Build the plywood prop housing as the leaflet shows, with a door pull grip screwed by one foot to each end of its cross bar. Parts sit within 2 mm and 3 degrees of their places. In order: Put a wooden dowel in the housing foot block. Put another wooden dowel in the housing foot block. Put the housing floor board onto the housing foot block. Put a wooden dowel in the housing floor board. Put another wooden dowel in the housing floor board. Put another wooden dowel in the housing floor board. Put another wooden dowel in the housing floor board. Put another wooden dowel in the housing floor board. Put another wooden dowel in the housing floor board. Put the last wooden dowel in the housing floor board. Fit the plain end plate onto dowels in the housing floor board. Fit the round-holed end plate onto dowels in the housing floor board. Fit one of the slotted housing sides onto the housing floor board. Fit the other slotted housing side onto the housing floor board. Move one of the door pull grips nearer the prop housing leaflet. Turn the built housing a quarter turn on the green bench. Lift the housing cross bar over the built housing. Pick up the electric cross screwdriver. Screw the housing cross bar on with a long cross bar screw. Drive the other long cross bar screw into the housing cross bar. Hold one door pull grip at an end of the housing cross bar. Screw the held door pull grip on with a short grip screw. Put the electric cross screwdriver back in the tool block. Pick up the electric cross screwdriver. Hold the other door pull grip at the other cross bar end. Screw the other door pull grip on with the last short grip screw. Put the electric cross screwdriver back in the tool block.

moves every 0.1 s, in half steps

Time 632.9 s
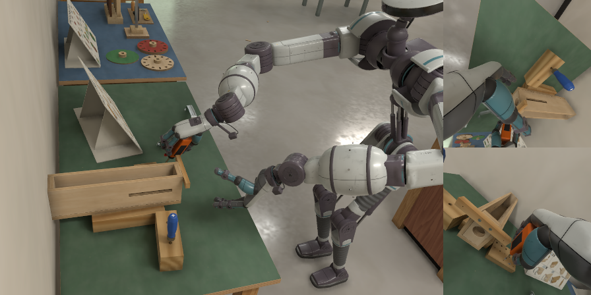C536 R488724541467594509410472465036t514530652i530584655m506588654e563677657 L525719492403509524489401495119t521513652i530370653m506370654e674641452

R497476508500496500500 L520510486504500505500t500495501i500501500m500501500
R495452518500492500500 L540520472511498508500t500491501i500504501m500505500
R494420520500484500500 L561536460520494510500t500488501i500507501m500508500e570540484
R502402513500474500500 L564544463528492511500t500488501i500509501m500511501e575550486
R500388504500470500500 L549550472533488509500t500489500i500511500m500511500e549542492
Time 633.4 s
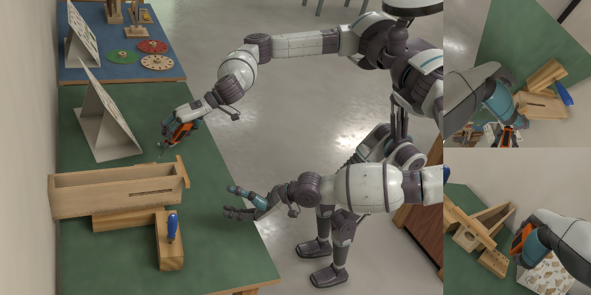C536 R487711544466594506415472455036t514530652i530584655m506588654e561671665 L535725485402500521496402481103t522501653i530377655m506378654e687648449

R503386496499470498500 L522546494536484505500t500489500i500511500m500511500e523540498
R500388496499472498500 L495542518536482501500t500489500i500511500m500511500e488532503
R498386496499472498500 L481540534534482497500t500489500i500510500m500511500e461514507
R500388500499472498500 L469534550535482494500t500488500i500511500m500511500e433488512
R500386500499472498500 L462530560534482492500t500490500i500511500m500511500e413472517
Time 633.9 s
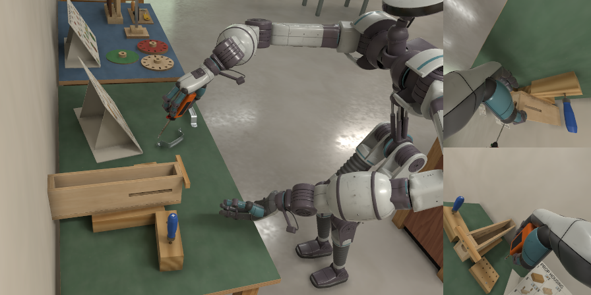C536 R487679543466594496431472433036t514530652i530584655m506588654e559656671 L533736491400497502502414448066t522483653i530396655m506396654e682653450

R501388502498472501500 L458526569533482491500t500491500i500511500m500512500e399462524
R501400502500472500500 L458526574532482489500t500492500i500511500m500512500
R499418503500476500500 L453520578532482489500t500492500i500511500m500512500
R499442503499482498500 L454518584533482486500t500492500i500511500m500511500
R501474502499490498500 L455518591532480484500t500492500i500505500m500505500
